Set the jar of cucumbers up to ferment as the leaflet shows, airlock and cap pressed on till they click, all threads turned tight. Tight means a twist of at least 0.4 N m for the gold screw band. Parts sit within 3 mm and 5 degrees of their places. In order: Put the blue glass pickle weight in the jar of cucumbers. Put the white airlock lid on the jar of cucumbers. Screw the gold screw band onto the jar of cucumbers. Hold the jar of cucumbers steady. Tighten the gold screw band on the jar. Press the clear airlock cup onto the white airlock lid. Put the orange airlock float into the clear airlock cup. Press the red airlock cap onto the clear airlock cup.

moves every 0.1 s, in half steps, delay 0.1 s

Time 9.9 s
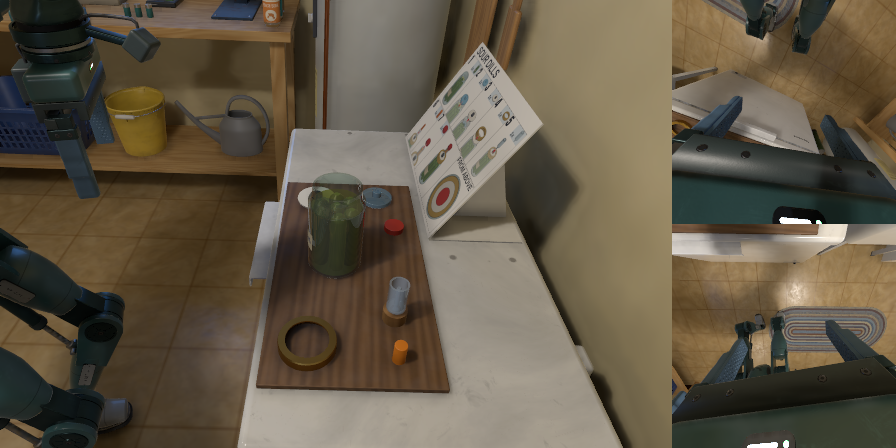C539 R435574371500600501524501403110e388512313 L393579439501600499476501597110e383541512

hold
B504500498
B514500491
B527499483
B540498475
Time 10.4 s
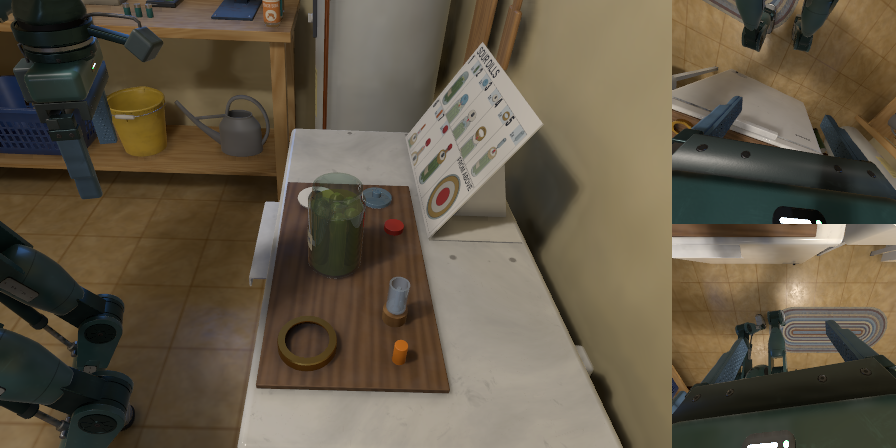C539 R437574370500600501522501402110e389512313 L396579439501600499478501598110e387541512

B551497468
B558496463
B562496461
B563496461
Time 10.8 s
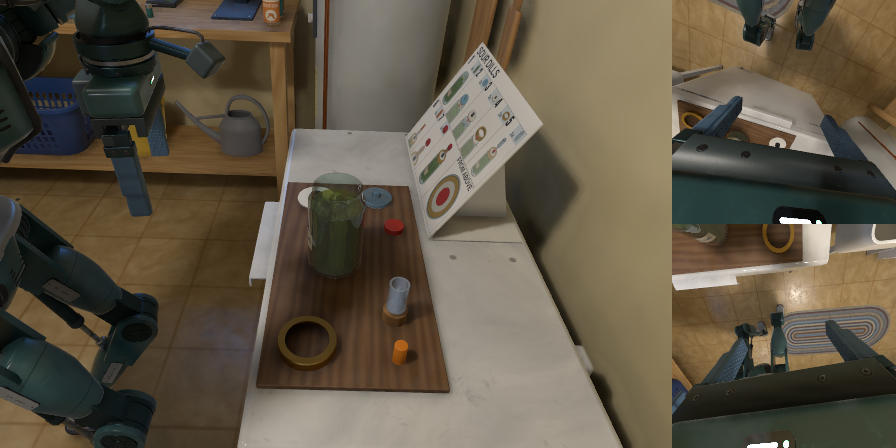C539 R456574363500600501513501401110e401512311 L421579436501600499488501599110e416541510

B561496462
B555497465
B546498470
B534498477
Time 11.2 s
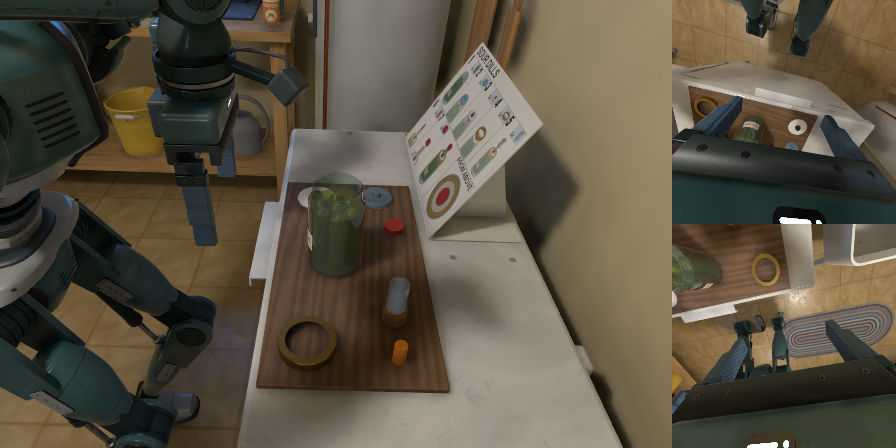C539 R476575353500600501502501400110e415512307 L450580429500600499499501600110e453541503

B522499486
B509499494
hold
hold
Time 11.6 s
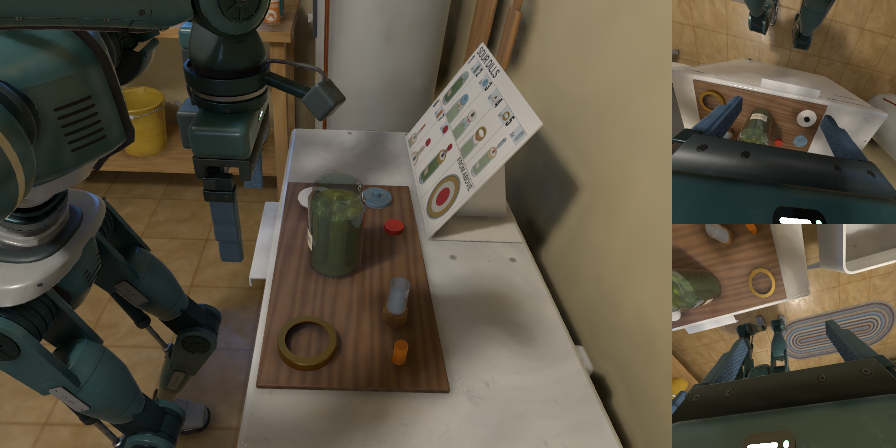C539 R481574349500600501498501400110e421512305 L458580426500600499502501600110e468541499

hold
hold
hold
hold
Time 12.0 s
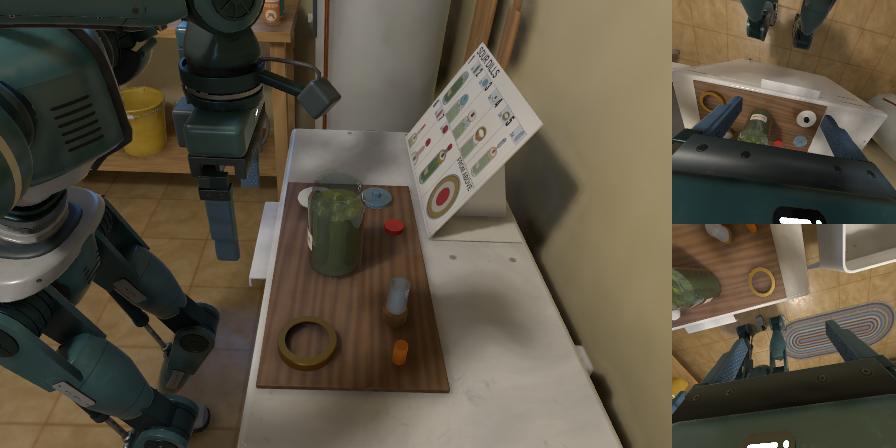C539 R481574349500600501498501400110e420512305 L457579426500600499502501600110e467541499

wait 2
R502500494
R501500484502504498500
R502498472502506496500
R501498460504508494500e472510480
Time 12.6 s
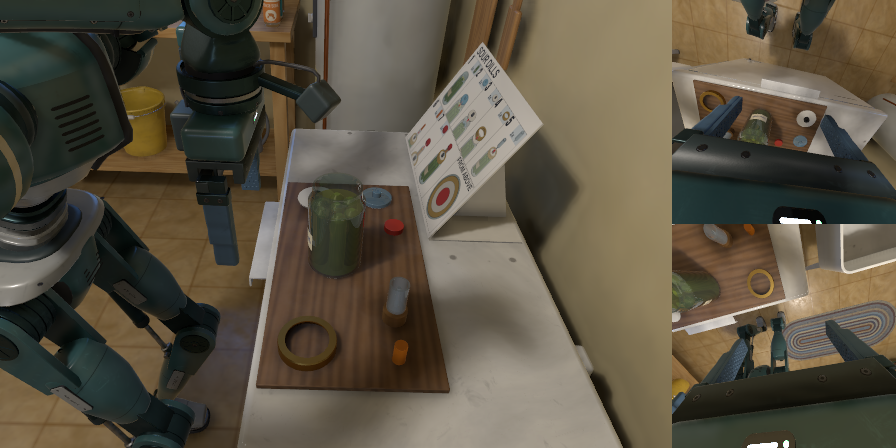C539 R481574347501600501496501400110e420513304 L457579426500600499502501600110e467541499

R502500450504508494500e466512475
R499504442505510494500e463520469
R497510436507512493500e459528463
R494516430507512491500e455538460
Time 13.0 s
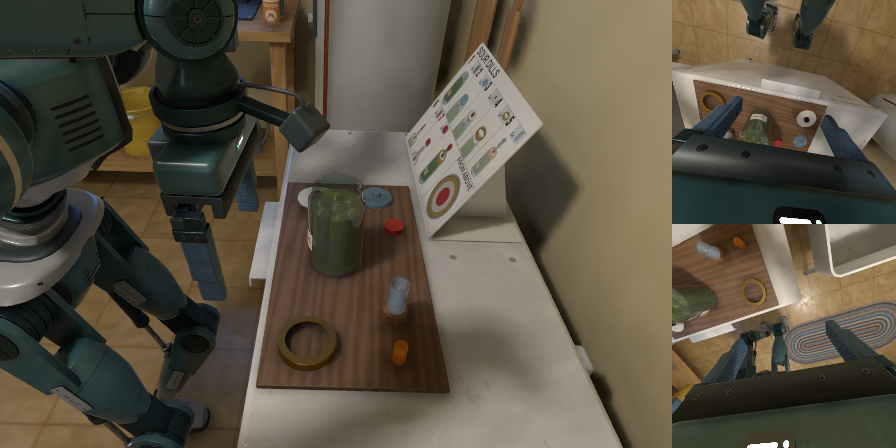C539 R481575336506600505489506401110e413516299 L457579426500600499502501600110e467541499

R492522430509510491500e455546460
R491530433511510493500e454554458
R489540439513508493500e458564457
R490552449515504493500e463574459
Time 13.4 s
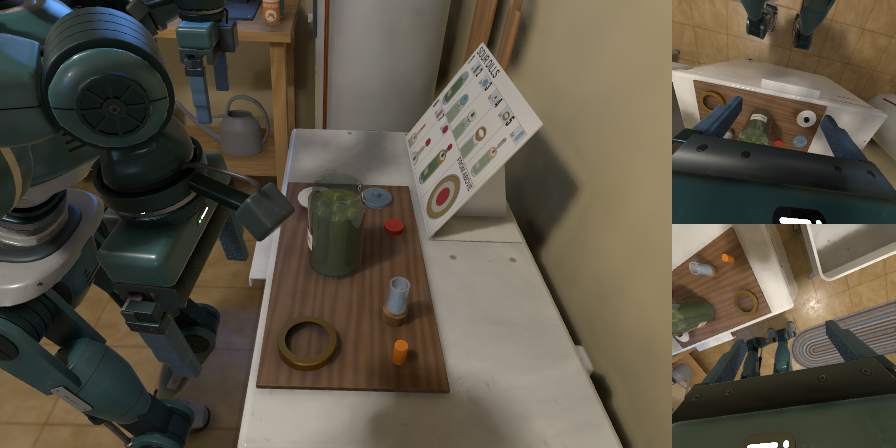C539 R479580321513598513482515403110e403526290 L457579426500600499502501600110e467541499

R491564465516502495500
R494572480516498497500
R500576498518494497500e494594472
R507580513518494497500e506600477
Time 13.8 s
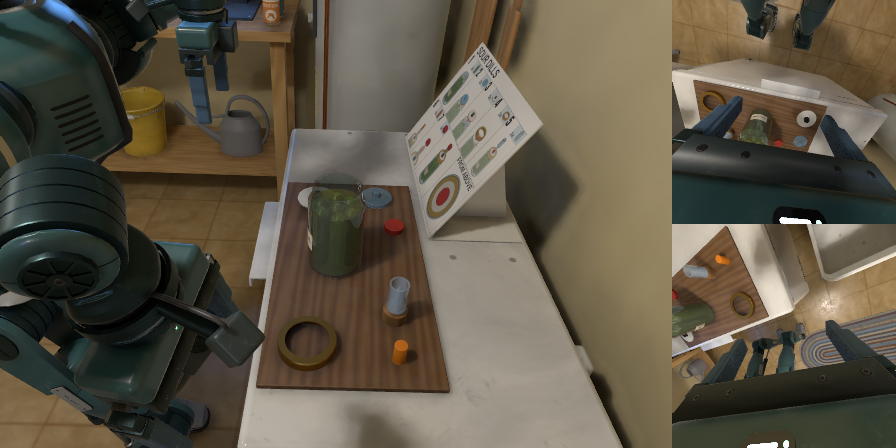C539 R478594315517595525483528405110e396543282 L457579426500600499502501600110e467541499

R512580529516492501500e519596484
R516578545516492503500e534588493
R518576555514492505500e542588499
R521570563511492507500e553578506
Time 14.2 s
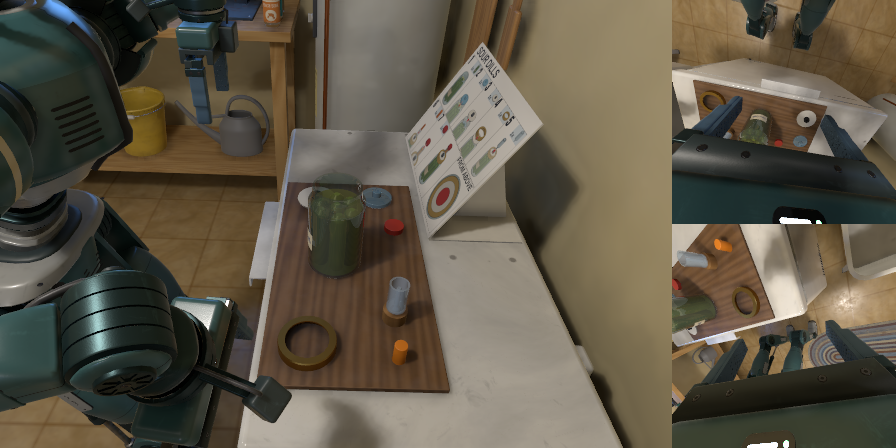C539 R481611322515591538489540409110e400564278 L457579426500600499502501600110e467541499

R522562570507490507500e563560513
R522556574501488508500e570550518
R520552577497486508500e572540522
R520546577495486508500e578526528
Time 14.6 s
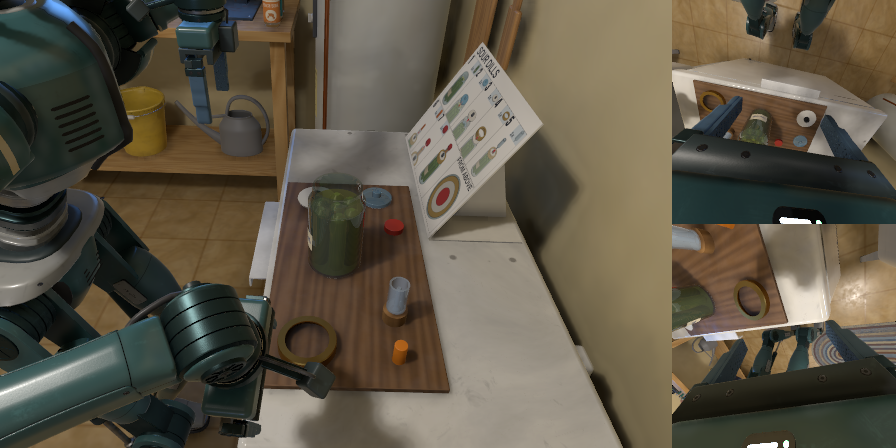C539 R486624337506591542494542410110e413578280 L457579426500600499502501600110e467541499

R518538575491484507500e577518530
R518532571486484503500e575512534
R515528561484484501500e571498534
R514522553482484499500e567488535
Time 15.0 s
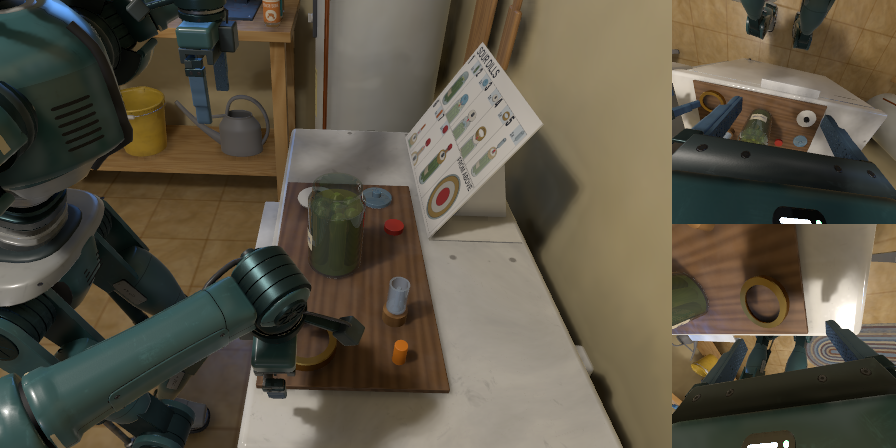C539 R490633353497594535503535406110e430583287 L457579426500600499502501600110e467541499

R514518545480484498500e563486537
R513514537480486496500e557478536
R514512527480486496500e551474534
R514508519480488496500e543476531
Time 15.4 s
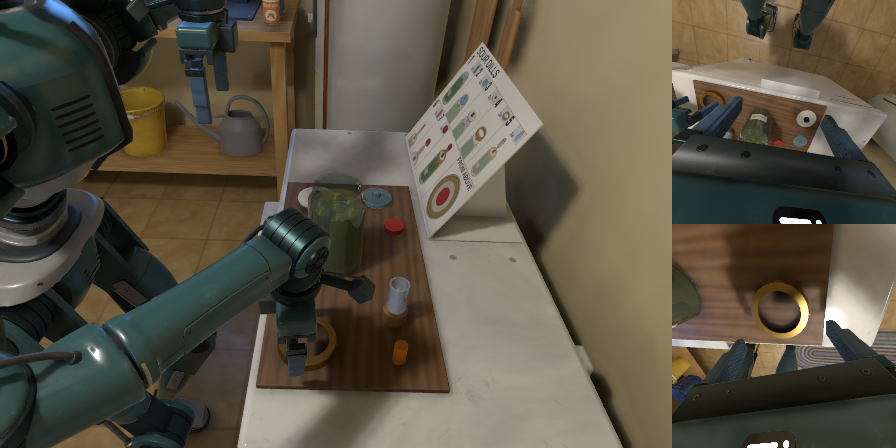C539 R493636362495598520514520403110e444580294 L457580426500600499502501600110e467541499

R513506515481490493500e536478529
R513504511483492493500e530478526
R510502505486494495500e524482522
R508500503488496497500e517486517
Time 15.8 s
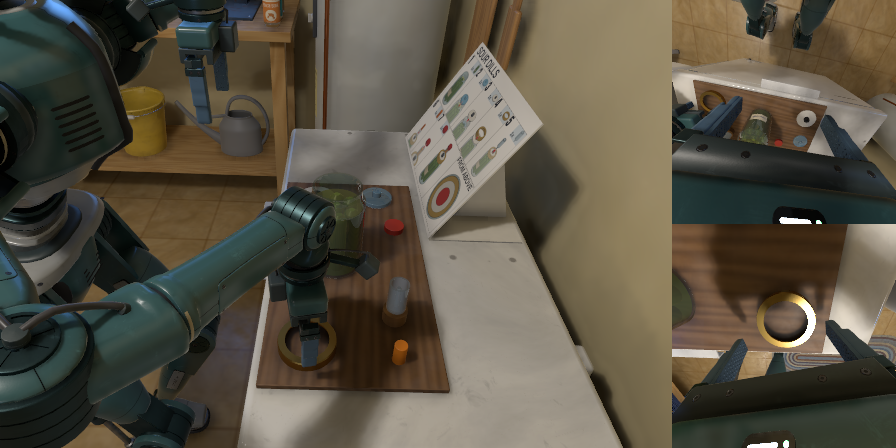C539 R496638365498600506522506403110e452575301 L457579426500600499502501600110e467541499

R506500502492496497500e513488513
hold
R502500502498498498500
R500500502
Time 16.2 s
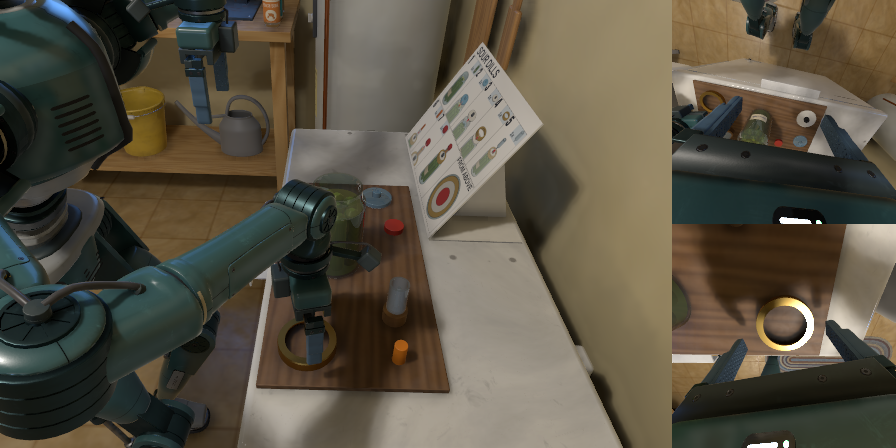C539 R497638365500600500524500403110e455572303 L457580426500600499502501600110e467541499

R500500500500500500500
hold
L502502500500500500460
R498510500 L513512507500500500460
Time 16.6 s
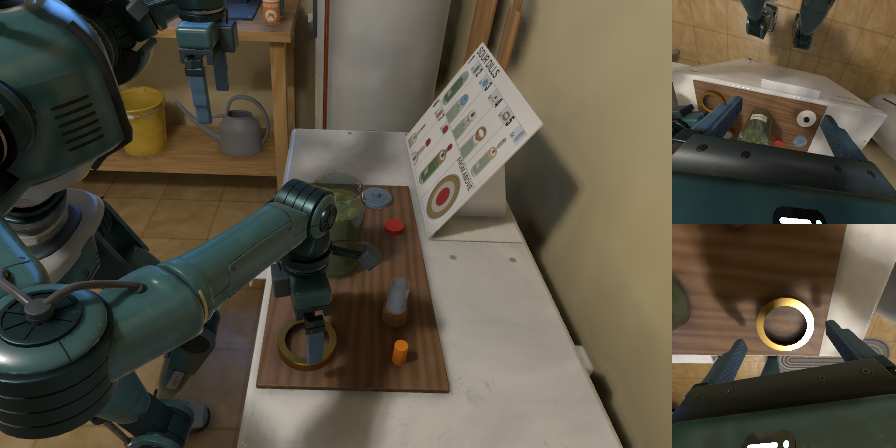C539 R497638365500600500524500403110e455572303 L457579426500600499502501600110e467541499

R498520500 L529524516500500500460
R498518500 L552540526500498500460
L569552535500496500460
L577560540500498500460
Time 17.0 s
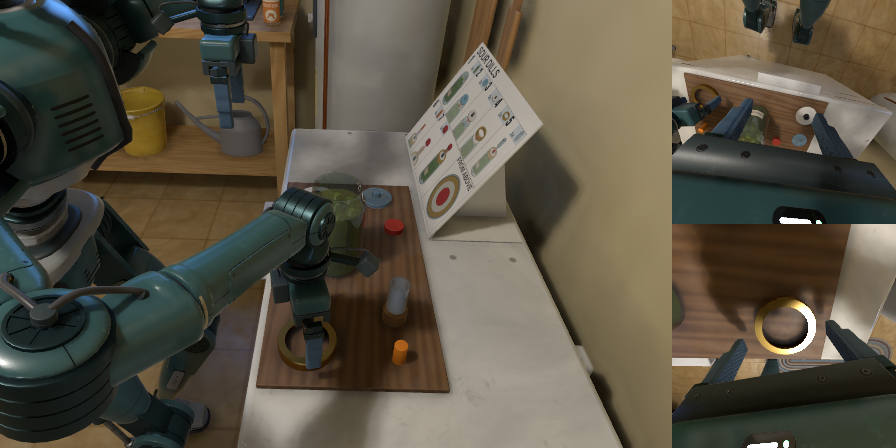C539 R497641365500600500524500403110e455573303 L466586430500600499501501600079e467545503

L579562540500498500465
L579564540
L581562540502498498500
L579562540502496498500e493530517
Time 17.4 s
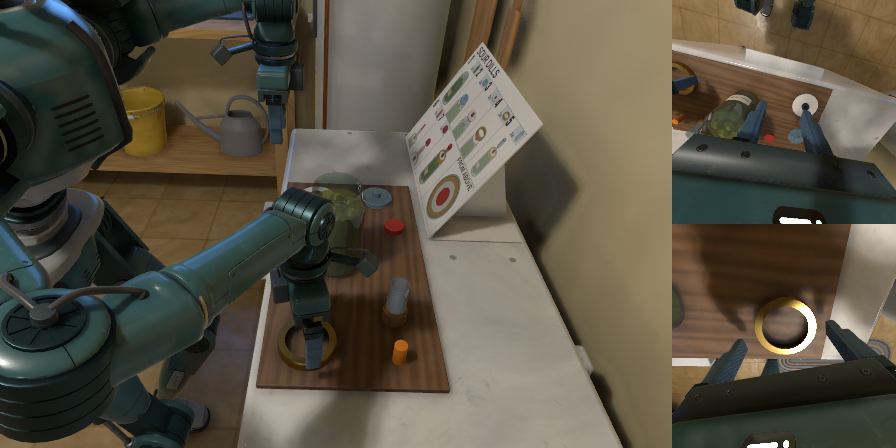C539 R497641365500600500524500403110e455573303 L483599438500600499500501600043e466556510

L579562540e493526515
L581562540500498500500e497524508
L581562538500498500500e502528500
L581562538500498498500
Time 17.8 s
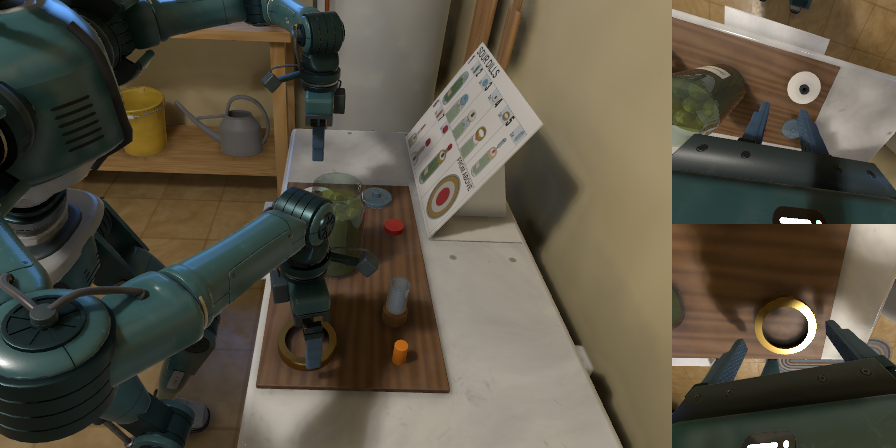C539 R497641365500600500524500403110e455574303 L501613447499600500497500600039e465562513

L581562538500498498500
L581560540500496498500
L581560538
L575560536502498498500
